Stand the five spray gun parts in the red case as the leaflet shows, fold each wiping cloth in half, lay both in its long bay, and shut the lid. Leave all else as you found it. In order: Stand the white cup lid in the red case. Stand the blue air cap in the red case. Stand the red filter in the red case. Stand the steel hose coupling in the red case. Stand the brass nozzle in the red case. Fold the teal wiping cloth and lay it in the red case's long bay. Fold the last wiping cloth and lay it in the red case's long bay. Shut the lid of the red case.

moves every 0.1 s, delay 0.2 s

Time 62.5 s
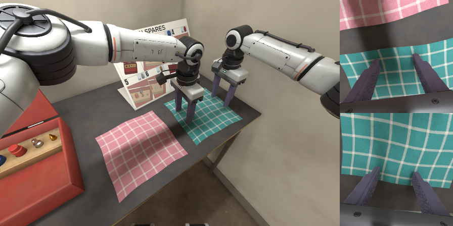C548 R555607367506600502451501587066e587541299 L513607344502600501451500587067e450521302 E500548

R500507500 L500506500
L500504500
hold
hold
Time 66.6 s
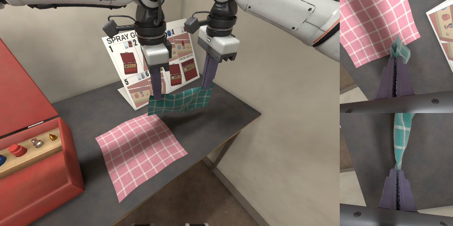C548 R527573347502600501475499597003e582523300 L484573336501600501475499597003e421500295 E500548

R467488475499509500500e483487502 L464489489499509501500
R466489475499509501500 L464489489500509501500
R466489475500509501500 L465489489500509500500
R467489475500509501500 L464488490499509501500
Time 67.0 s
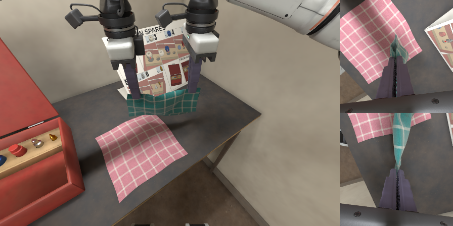C548 R512568336501600500488500599003e575518301 L468568331501600501488499599003e406499288 E500548

R467488475500509501500e480484499 L464489490499509501500
R467488476499509501500e478478496 L465489489500509501500
R466489476499509500500e476482496 L464488489500509500500
R467489475500509500500 L464488489499509500500
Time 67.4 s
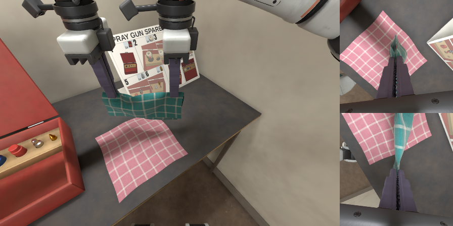C548 R499563327501600501500499600003e569514301 L455564327500600500500500600003e396500283 E500548

R468489476500509501500 L466489490499509501500
R473491480500507501500 L471491491500508501500e484502483
R479493486500506501500 L478493494500506501500
R489496492 L488497497
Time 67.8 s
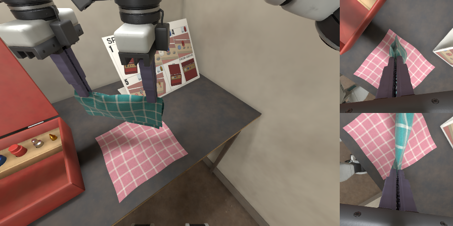C548 R484558316500600500515500599003e555506299 L438558322500600500515499599003e383502272 E500548

L497499499
hold
R500500500
hold
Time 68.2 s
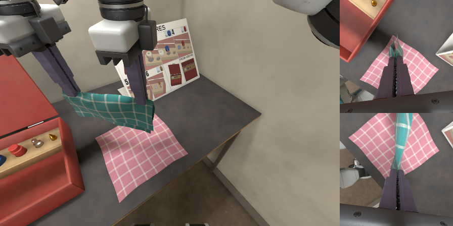C548 R481557313500600500518500598003e553506299 L435557321500600500517500599003e382503270 E500548

B500500502
B500500510
L500500500500501500500 B500500521
B500500533
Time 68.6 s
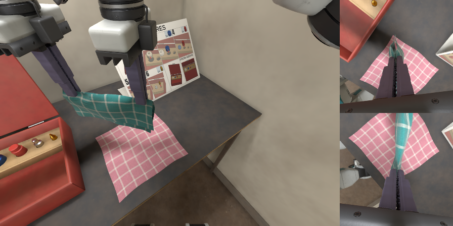C548 R481557313500600500517500598003e553506299 L435557321500600500517500599003e382503271 E500548

R499500500 L499500500 B500500544
L499500499 B500500554
B500500562
L499500500 B500500568
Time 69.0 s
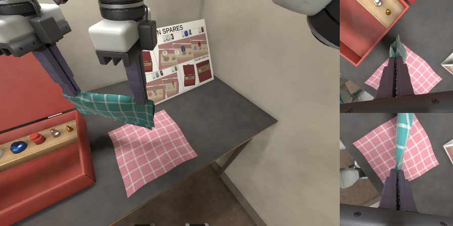C548 R481557313500600500517500598003e555506298 L435557321500600500518500598003e383503273 E500548

R499500500 L499500500 B500500573
L499500500500499500500 B500500576
B500500578
B500500577
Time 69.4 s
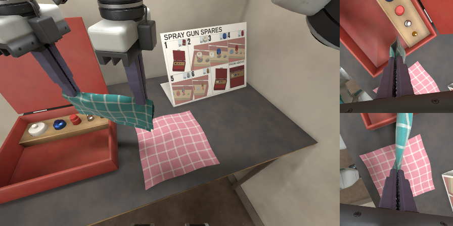C548 R481557314500600500517500598003e553506299 L435557321500600500517500598003e382503270 E500548

B500500574
B500500569
B500500563
B500500556
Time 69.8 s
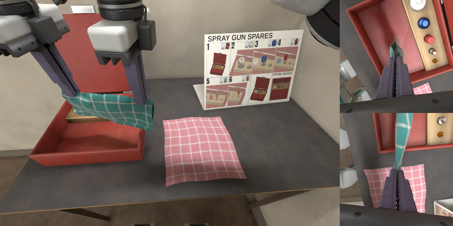C548 R481557314500600500517500598003e553506299 L435557321500600500517500599003e382503270 E500548

R501500500 L501500500 B500500547
B500500536
B500500525
R501500500 L501500500 B500500513
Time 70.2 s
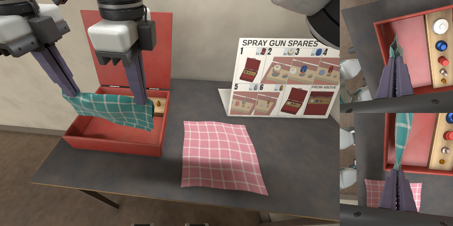C548 R481557314500600500517500598003e553506299 L435557321500600500517500599003e382503270 E500548

R501500500 L501500501
hold
hold
hold
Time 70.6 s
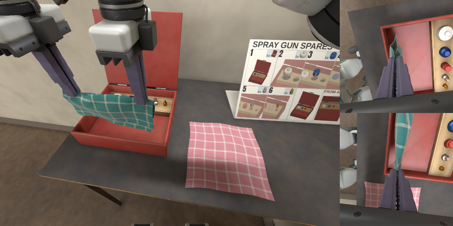C548 R481557314500600500517500598003e553506299 L435557322500600500517500599003e382503270 E500548

hold
hold
hold
hold
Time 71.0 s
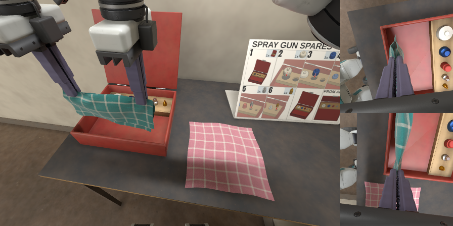C548 R481557313500600500517500598003e553506299 L435557322500600500517500599003e382503270 E500548

hold
hold
hold
hold
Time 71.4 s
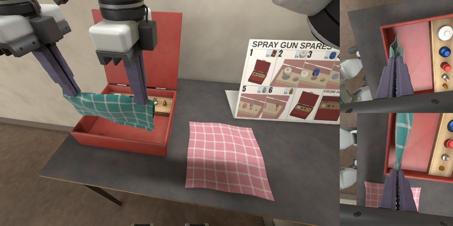C548 R481557314500600500517500598003e553506299 L435557322500600500517500599003e382503270 E500548

hold
hold
hold
hold
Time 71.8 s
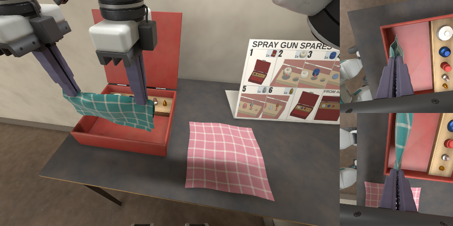C548 R481557313500600500517500598003e553506299 L435557322500600500517500599003e382503270 E500548

hold
hold
hold
R500502500 L500502500
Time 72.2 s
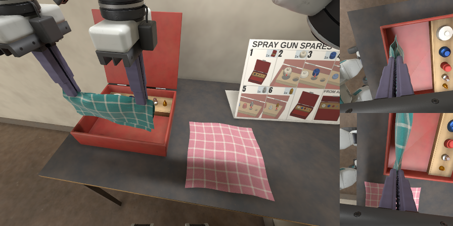C548 R481557313500600500517500598003e553506299 L435557322500600500517500599003e382503270 E500548

R499511499 L499511498
R498522498500499500500 L497522497500499500500
R497532497 L496532495
R497537496500499500500 L497538493
R498538494 L498539493500499499500
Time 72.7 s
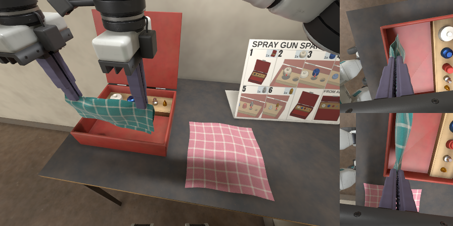C548 R480562313500600500517500599003e553508300 L435562321500600500517500599003e380505270 E500548

R499537495e502515504 L499536495e494511498
R500532501e502511503 L500531500
R502526507e502512503 L501525507
R503522512 L501523512
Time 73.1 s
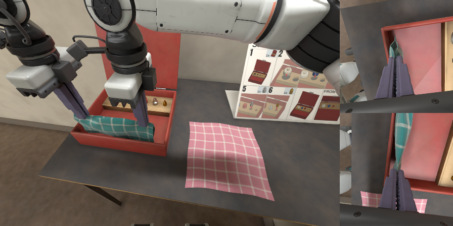C548 R480580311500600500516500599003e554517303 L434580318500600500516500599003e377512269 E500548

R503521515 L501522515
R503520517 L502520517
R503519518 L503518519
R503519518 L503518518
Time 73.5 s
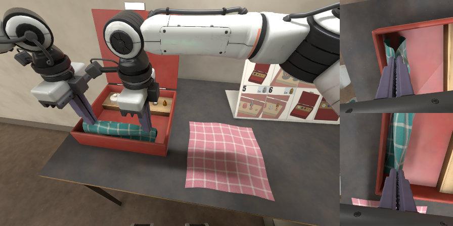C548 R481590316500600500516500599003e555522304 L434590324501600500516500599003e379515274 E500548

R503519518 L502519518
R503517517 L502518517
R503516516 L502516516
R502514515 L502514515
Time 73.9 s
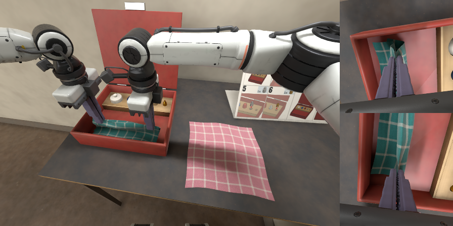C548 R482598324500600500516500599003e554528305 L435598332501600500516500599003e383518280 E500548

R502514515 L502514515
R503513514 L502513514
R503511512 L502511512
R501507507 L501506507
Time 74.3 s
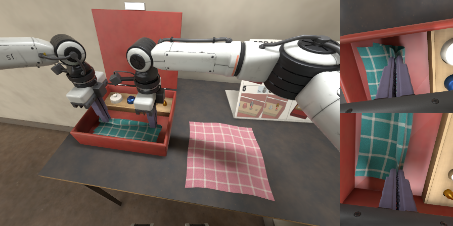C548 R483604330500600500516500599003e553531305 L436604337501600500516500599003e386520283 E500548

hold
L499501501
hold
hold
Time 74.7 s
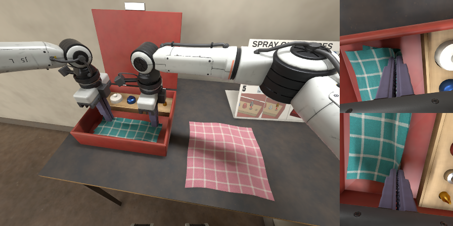C547 R484607333500600500516500599003e553533305 L437607341501600500516500599003e388522286 E500548

R500501501500500500517 L500500501500500501517
R500501502
R500501503 L500500502
R500501503 L500500503
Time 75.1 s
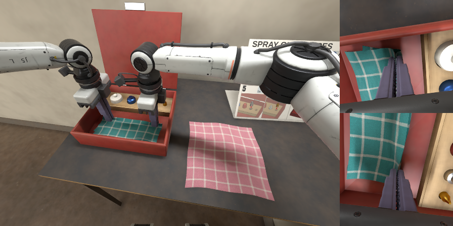C547 R484606333500600500516500599003e553533305 L437607341500600500516500599003e389522286 E500548

R501500506e498497500 L501500506
R502500510 L502500510
R502500513 L503500513
R502500512 L502500512
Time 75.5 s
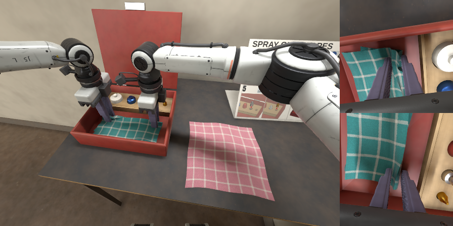C548 R484607335500600500516500599020e552533305 L437607343500600500516500599020e390522287 E500548

R501499508 L501500508
hold
R500500500
hold
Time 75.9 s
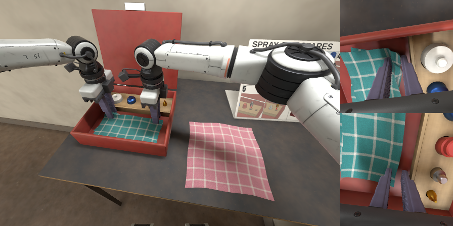C548 R485607340500600500516500599020e551533305 L438607347500600500516500599020e393523289 E500548

R500499500 L500498500
R500492500 L500488500
R500485500 L499479496
R500480500 L495483481e487488487
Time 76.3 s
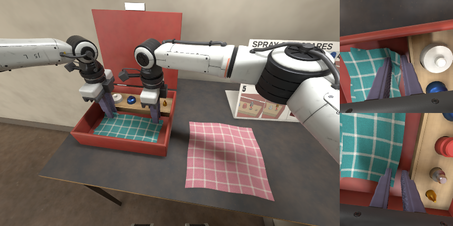C548 R485606340500600500516500599020e551532304 L438605347500600500516500599020e393522289 E500548

R500479500 L490493467e478491479
R500478500 L491504470
R500478500 L494513481
R500480500 L497518491
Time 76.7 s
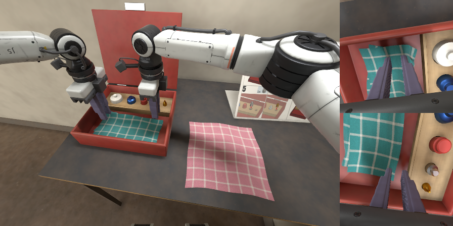C547 R485596340500600500516500599020e551528304 L435601337500600501516499599020e385518282 E500548

R500483500 L499518498
R499490500 L501511503
R500497500 L501504507
L502501508
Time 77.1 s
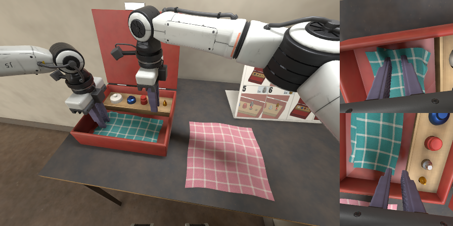C548 R485589340500600500516500599020e551525304 L434608335500600500516500599020e384521282 E500548

L501501508
L501500508
L501500508
L501501505
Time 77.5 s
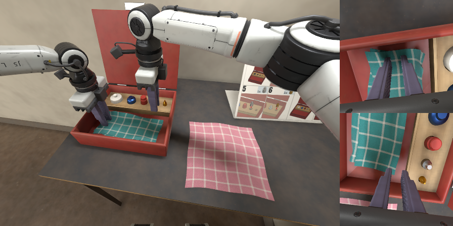C548 R485589340500600500516500599020e551525304 L434608339500600500516500599020e386522284 E500548

hold
hold
hold
R509496495500501496540e502492499 L500490501
R520491488499502492540e507487498 L503479500500500499540
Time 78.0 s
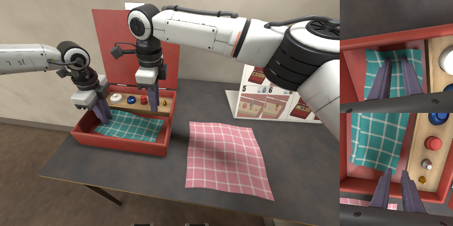C548 R485589340500600500516500599020e551525304 L435608340500600500516500599020e387522285 E500548

R532489481498504488540e508487499 L517474495500500499540
R542491476497505485540e513489499 L531476489500500500540
R547497474496504487540e523492499 L542480486499500501540
R549503473497503490523e531495499 L547483485500500500527
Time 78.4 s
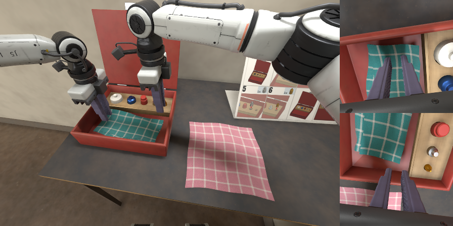C548 R495586334514599498520499598032e555519303 L440599338501600500516500599028e389517285 E500548

R551506476498503493500 L549486484
R552505482 L549487484e527487513
R553504491 L549488484e531487513
R554503499499500501500 L549487484e532488512
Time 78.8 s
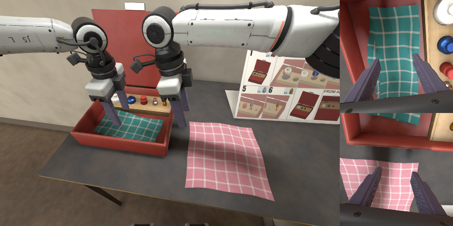C548 R516587323526596494524499597066e572518302 L460592332500600500516499599066e400512291 E500548

R553502506500500502500 L549488484e534491512
R552502510500499503500 L549490484e536492511
R551503512500499504500 L549493484499499499500e538493509
R551505510501499505500 L549497484
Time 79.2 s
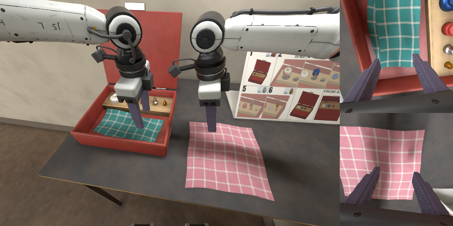C548 R539588323524597495524500597066e594519294 L481587324500600500516500599066e415507296 E500548

R547510498502498507500 L548506483
R540517484502497508500 L546516483
R529522470502497507500e541512459 L543525483
R518524460501497507500 L538530484
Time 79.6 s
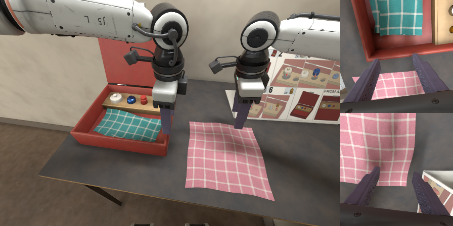C548 R558590325516599496522500598066e609523285 L500587318500600500515500599066e428506298 E500548

R512525458501497507500 L532534486501500500500
R510525461501497506500 L526534489
R507522473500498504500 L517528493
R503518485500499503500 L508520496
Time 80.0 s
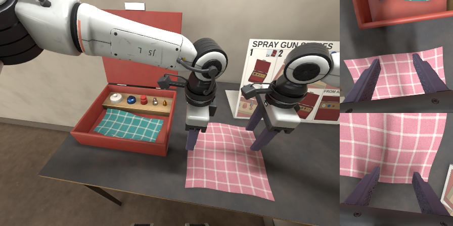C548 R568602308504600500517499599066e628531262 L518601310500600500515500599066e448514301 E500548

R501515494 L502516499
R501513498 L501513500
R500508500 L500508500
R500503500
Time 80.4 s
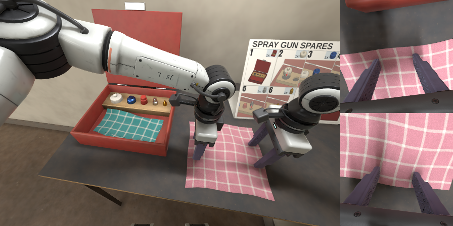C548 R570609302500600501515499599066e630533257 L521609309500600500515500599066e451517302 E500548

hold
hold
R499503500500500500490 L500503500500500500490
R499503500500500500490 L501503500500500500490
R498503500500500500490 L501503500500500500490
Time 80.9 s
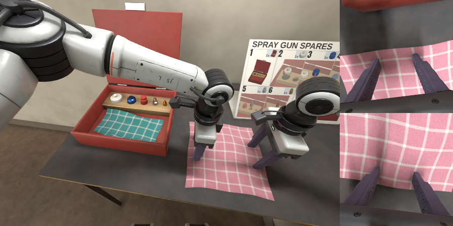C547 R570611302500600500515500599066e630534258 L522610309500600500515500599066e451518302 E500548

L502503500
R498503501500500501490
R498503501500500501490 L502503500500501500490
R498503501500500500490 L502503500500501499490
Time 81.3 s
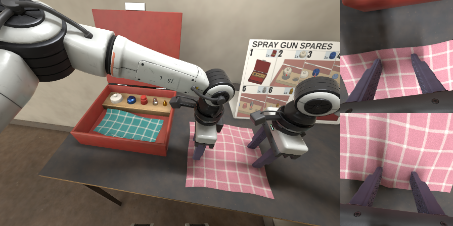C547 R569611302500600500515500599048e630534258 L522610309500600500515500599057e452518302 E500548

R498503501500500500490 L503503500500500499490
R498503501500500501490
R497503501500500501490 L502503500500500500490
R498503501500500500490 L503503499500500500490
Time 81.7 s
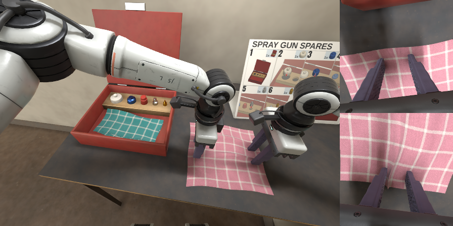C547 R569611302501600500515500599029e629534259 L522610309500600500515500599047e452518302 E500548

R498503501500500500490 L502502499500500500490
R499501501500500501490 L502501500500500499490
R499499501500500501491 L501499500500500499490
R499499500500500500495 L501499500500500499490
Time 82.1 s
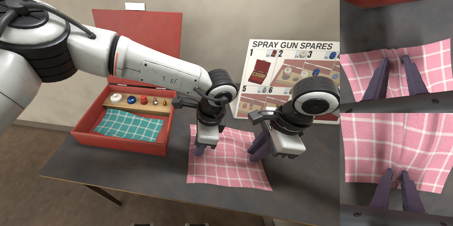C547 R568611302501600500515500599010e629534259 L523610309499600500515500599028e452518302 E500548

L500499500500500500491
L500499500500500500491
L500500500500500500495
hold
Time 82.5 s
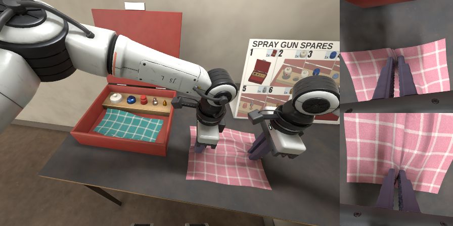C548 R568610302500600500515500599008e629534259 L523610309500600500515500599008e452518302 E500548

hold
hold
R500492500500500500490 L500492500
R500483500 L500483500
R501475500 L500475500e498486497
